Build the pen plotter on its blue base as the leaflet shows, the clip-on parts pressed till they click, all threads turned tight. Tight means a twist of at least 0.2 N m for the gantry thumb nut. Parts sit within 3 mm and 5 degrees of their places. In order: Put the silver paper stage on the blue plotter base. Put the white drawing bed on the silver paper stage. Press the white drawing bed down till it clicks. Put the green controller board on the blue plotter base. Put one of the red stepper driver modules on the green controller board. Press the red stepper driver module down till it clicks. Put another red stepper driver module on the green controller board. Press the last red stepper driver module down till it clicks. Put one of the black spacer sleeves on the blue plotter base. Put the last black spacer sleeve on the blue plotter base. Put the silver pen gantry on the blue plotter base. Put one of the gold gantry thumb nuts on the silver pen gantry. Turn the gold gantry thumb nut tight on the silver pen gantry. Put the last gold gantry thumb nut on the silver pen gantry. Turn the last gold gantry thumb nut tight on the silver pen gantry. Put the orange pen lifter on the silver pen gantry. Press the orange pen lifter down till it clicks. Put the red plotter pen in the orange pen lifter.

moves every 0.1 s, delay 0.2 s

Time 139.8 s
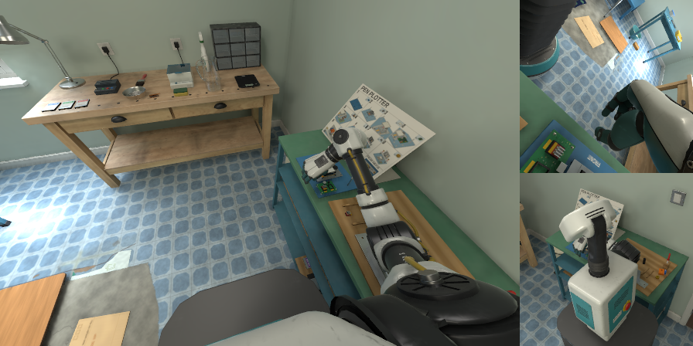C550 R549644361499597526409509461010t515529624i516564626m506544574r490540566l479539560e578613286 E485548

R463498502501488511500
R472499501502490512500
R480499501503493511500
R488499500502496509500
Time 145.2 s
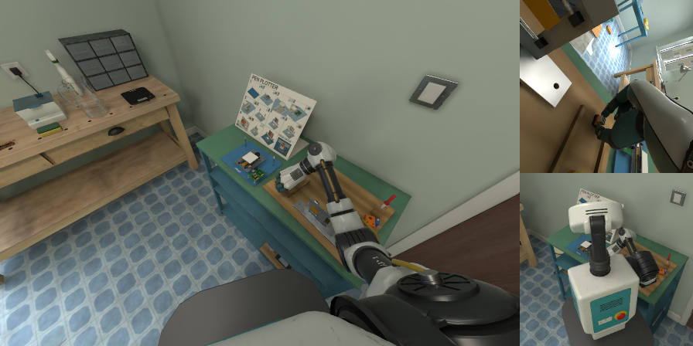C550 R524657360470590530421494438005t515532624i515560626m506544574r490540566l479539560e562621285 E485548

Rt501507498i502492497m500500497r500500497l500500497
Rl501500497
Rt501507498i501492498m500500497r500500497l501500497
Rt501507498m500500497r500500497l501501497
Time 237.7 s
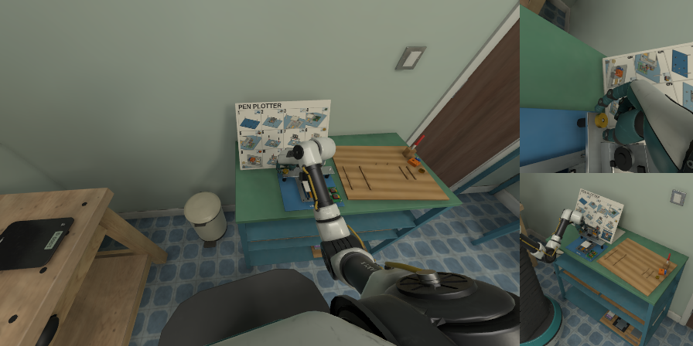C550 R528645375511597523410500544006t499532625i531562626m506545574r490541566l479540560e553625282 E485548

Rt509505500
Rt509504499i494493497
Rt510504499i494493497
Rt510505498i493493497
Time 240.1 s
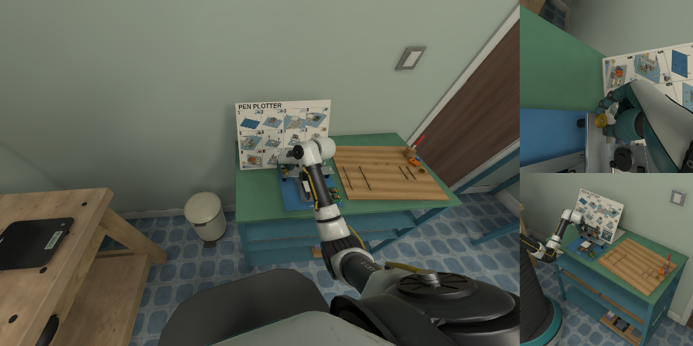C550 R528645375511597523410499544002t503537625i528561627m506545574r490541566l479540560e553625282 E485548

Rt511506498i493491497
Rt510507498i494490497
Rt510508497
R499498499
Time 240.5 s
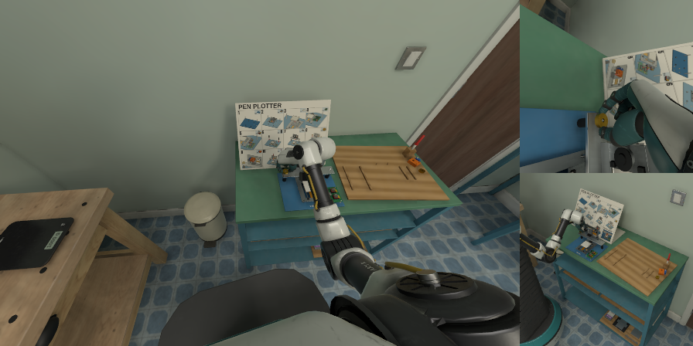C550 R528645375511597523410500544007t509533625i521564627m506545574r490541566l479540560e553625282 E485548

Rt504497500i499501500
Rt502494500i499504499
Rt500494500
Rt494497500i505503500
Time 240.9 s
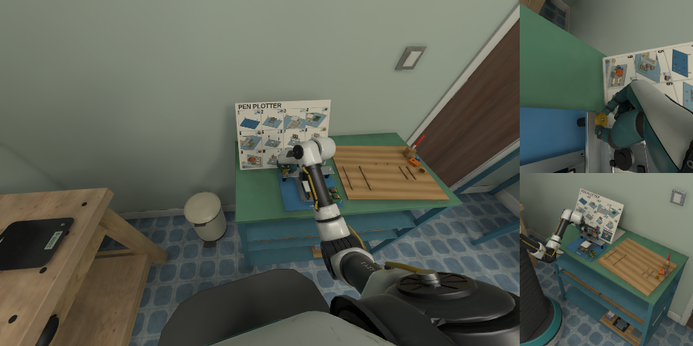C550 R528645375511597523410500544009t516531624i516565627m506545574r490541566l479540560e553625282 E485548

Rt487502500i512499500
Rt484506500i515494500
Rt488508500i511492500
Rt496509500i503492500
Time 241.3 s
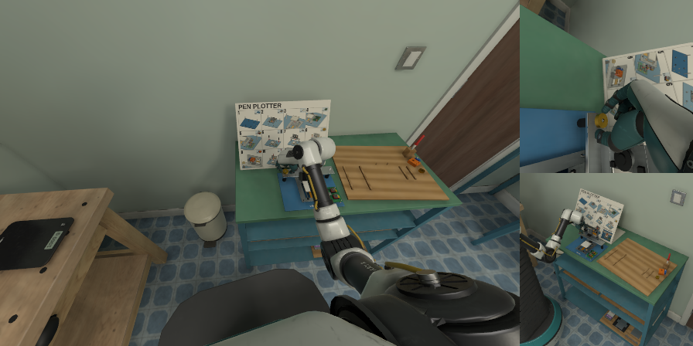C550 R528645375511597523410500544016t511526625i520569626m506545574r490541566l479540560e553625282 E485548

Rt504510500i497490499
Rt508511499i494489497
Rt509506500i495492498
hold
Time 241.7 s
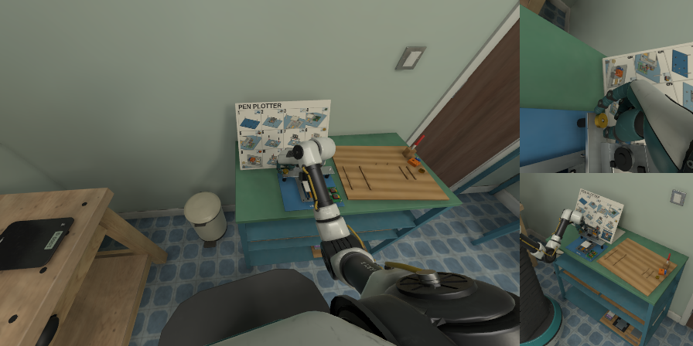C550 R528645375511597523410499544002t501536625i530560626m506545574r490541566l479540560e553625282 E485548

Rt509504499i495494497
Rt510504498i494494497
Rt511504498i493493497
Rt511506498i493493497
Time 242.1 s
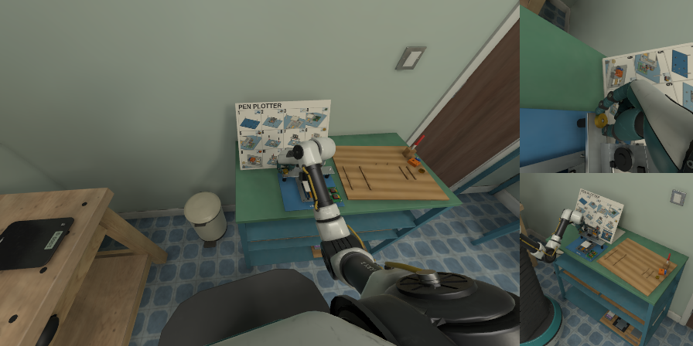C550 R528645375511597523410499544002t504536625i528560627m506545574r490541566l479540560e553625282 E485548

Rt510507498i493492497
Rt510508497i494491497
Rt509509497
Rt505498500i498501500
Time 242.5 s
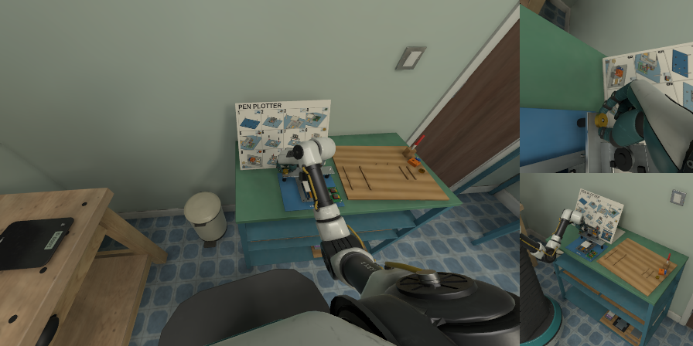C550 R528645375511597523410500544008t510532625i520564626m506545574r490541566l479540560e553625282 E485548

Rt503495500i499504500
Ri499505500
Rt497496500i503503500
Rt490500500i510500500
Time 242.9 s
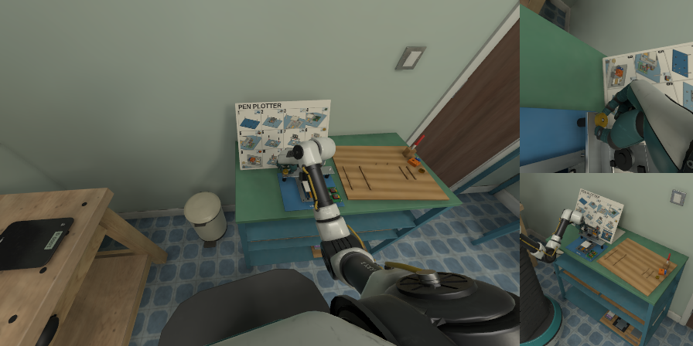C550 R528645375511597523410500544012t516529625i515566626m506545574r490541566l479540560e553625282 E485548

Rt484504500i514495500
Rt485508500i514493500
Rt493509500i507492500
Rt502510500i500491499
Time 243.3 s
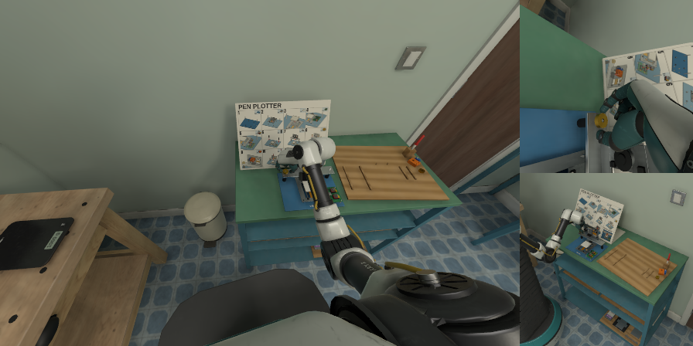C550 R528645375511597523410499544015t507527625i524567626m506545574r490541566l479540560e553625282 E485548

Rt508511499i494489497
Rt509507500
Ri495493498
Rt508505499i495493498
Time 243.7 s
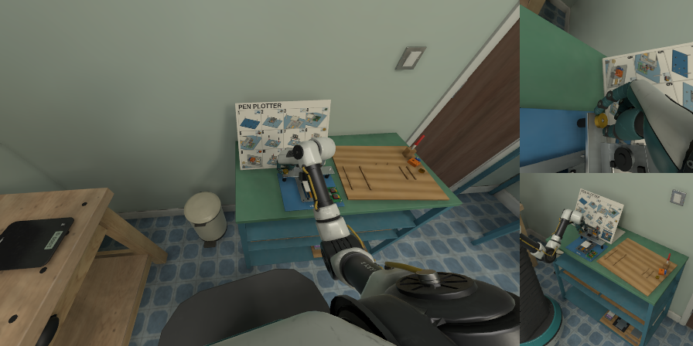C550 R528645375511597523410499544000t502537625i530559626m506545574r490541566l479540560e553625282 E485548

Rt509505498i494494497
Rt510505498i493494497
Rt511505498i493493497
Rt511507498i493492497
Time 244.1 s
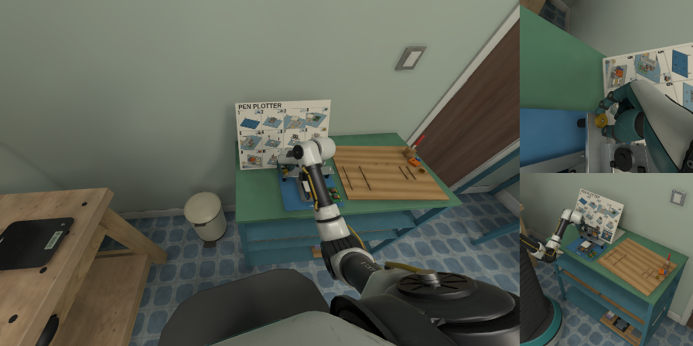C550 R528645375511597523410499544003t504535625i527561626m506545574r490541566l479540560e553625282 E485548

Rt511508497i494491497
Rt510509497
Rt506499500i497500500
Rt504497500i499503500
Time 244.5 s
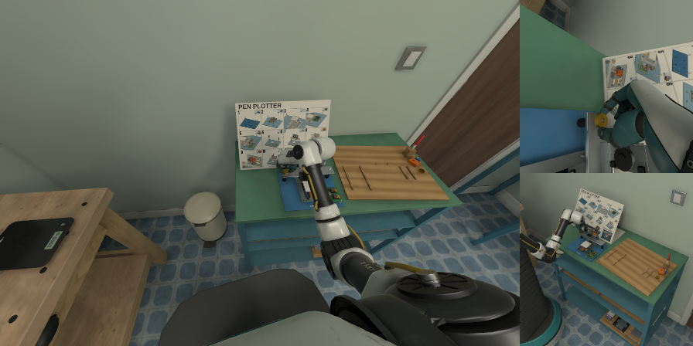C550 R528645375511597523410500544009t511531625i518564626m506545574r490541566l479540560e553625282 E485548

Rt503495500i499505500
Rt500496500i501504500
Rt493498500i507502500
Rt486503500i513497500
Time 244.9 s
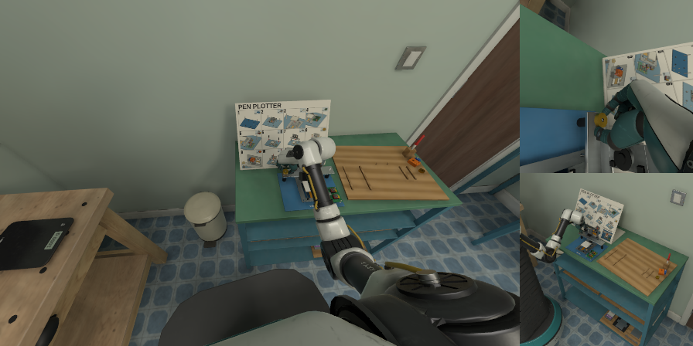C550 R528645375511597523410500544013t516528625i515567626m506545574r490541566l479540560e553625282 E485548

Rt484507500i515493500
Rt489508500i510492500
Rt498509500i502491499
Rt506511499i496490498
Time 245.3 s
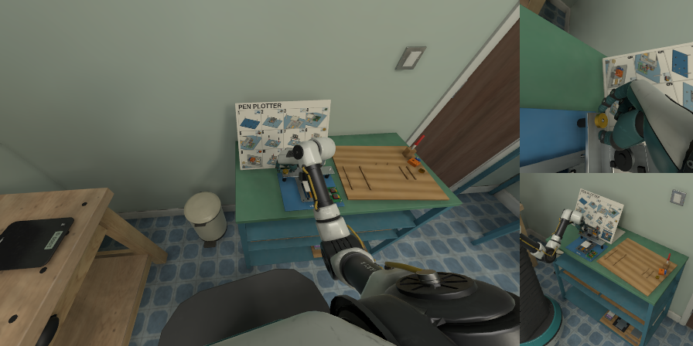C550 R528645375511597523410500544012t504528625i527566626m506545574r490541566l479540560e553625282 E485548

Rt508511499i493489497
Rt508506500i494492498
Rt509505500
Rt510505499i495493497
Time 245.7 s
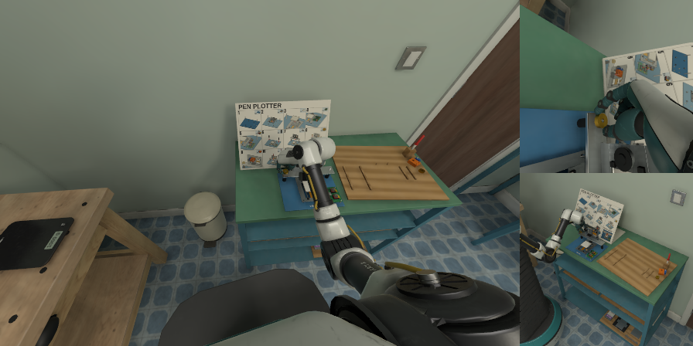C550 R528645375511597523410499544000t502537625i530560626m506545574r490541566l479540560e553625282 E485548

R500499499t510505498i494493497
Rt511505498i493493497
Rt512506498i493492497
Rt511507498i493491497
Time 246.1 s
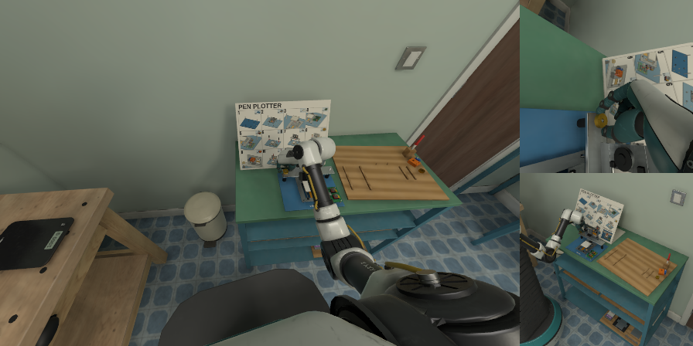C550 R528645375511597523410499544004t504535625i526562626m506545574r490541566l479540560e553625282 E485548

Rt511508498
hold
Rt505497500i498501500
Rt504494500i499504500
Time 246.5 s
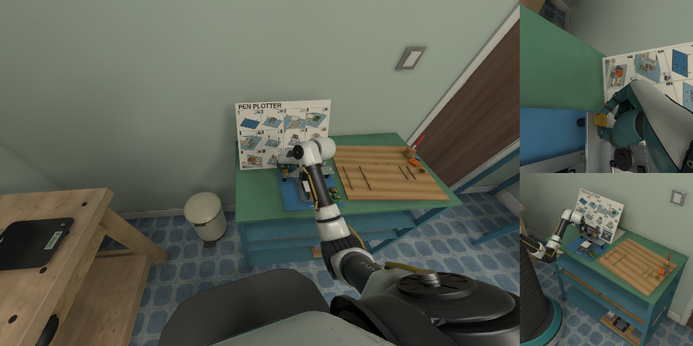C550 R528645375511597523410500544008t512532625i517564626m506545574r490541566l479540560e553625282 E485548

Rt502494500i499505500
Rt496496500i504503500
Rt489501500i511499500
Rt484505500i515495500
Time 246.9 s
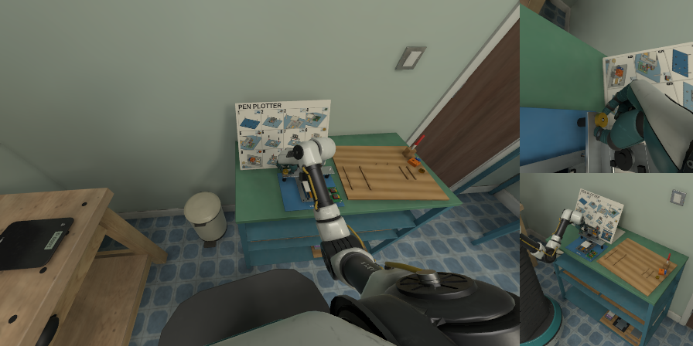C550 R528645375511597523410500544014t516527625i515568626m506545574r490541566l479540560e553625282 E485548

Rt486508500i513493500
Rt494509500i505492499
Rt504510499i498490498
Rt509511499i494489497
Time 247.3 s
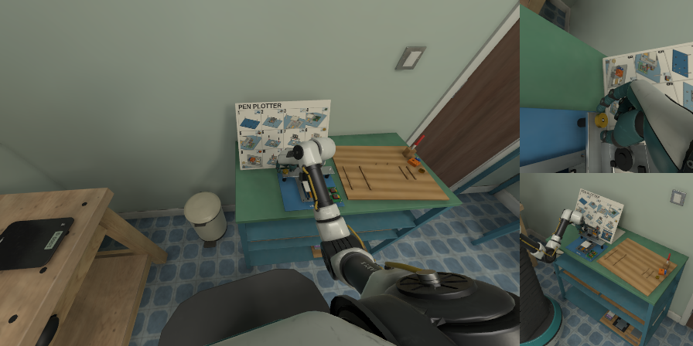C550 R528645375511597523410500544010t501530625i530565627m506545574r490541566l479540560e553625282 E485548

Rt509506500i494491498
Rt508505500
Rt509504499i495493497
Rt510504499i494493497
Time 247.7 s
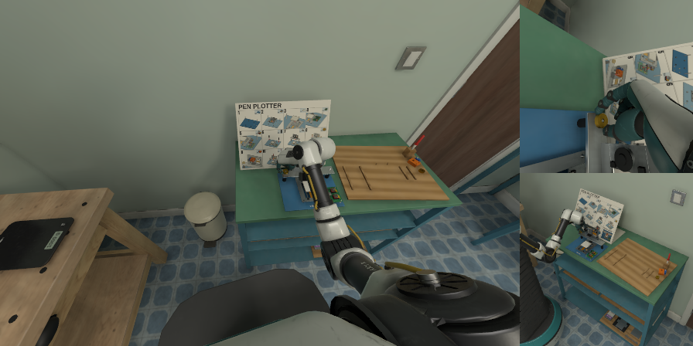C550 R528645375511597523410499544000t502537625i529560626m506545574r490541566l479540560e553625282 E485548

Rt511504498i493493497
Rt511505498i493492497
Rt511506498i493491497
Rt510507498i494491497
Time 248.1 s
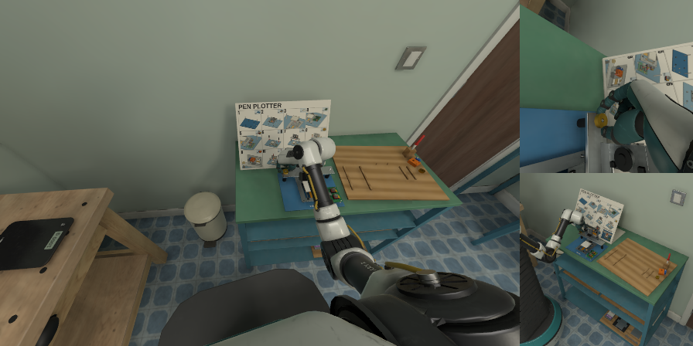C550 R528645375511597523410499544005t506534625i524563626m506545574r490541566l479540560e553625282 E485548

Rt510508498
Rt506498500i498501500
Rt505495500i499503500
Rt503493500i499505500
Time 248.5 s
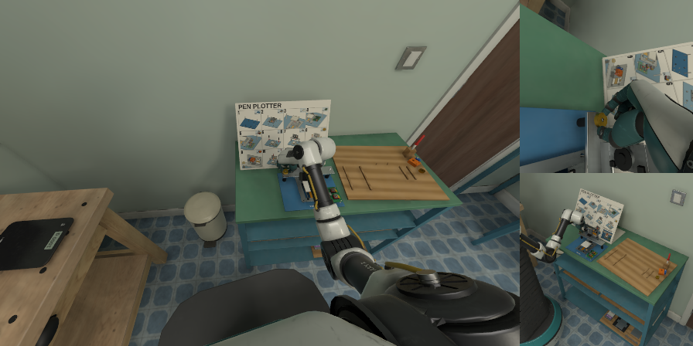C550 R529645375511597523410500544008t512532624i515564626m506545574r490541566l479540560e553625282 E485548

Rt498495500i502503500
Rt491499500i508501500
Rt485504500i514496500
Rt485508500i515493500
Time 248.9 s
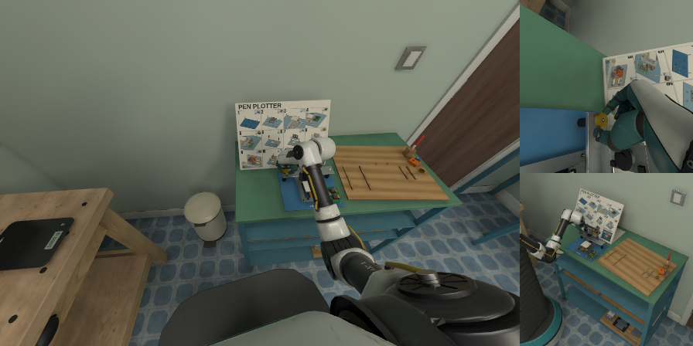C550 R528645375511597523410500544016t516526625i515568626m506545574r490541566l479540560e553625282 E485548

Rt491509500i508492499
Rt500510500i500491499
Rt507511499i495490498
Rt509510499i494489498
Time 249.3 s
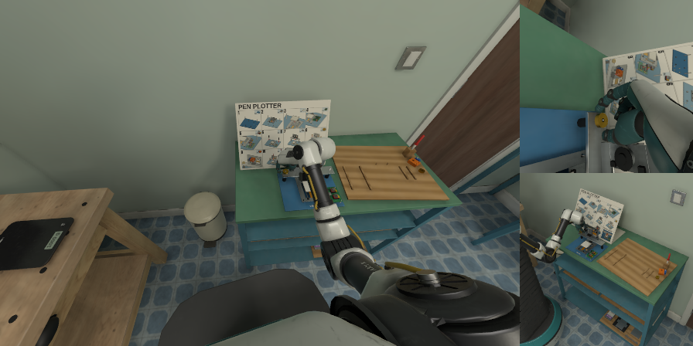C550 R528645375511597523410500544008t499531625i531563626m506545574r490541566l479540560e553625282 E485548

Rt509505500i495492498
Rt509504499i495493497
Rt509504499i494493497
Rt510504499i493493497
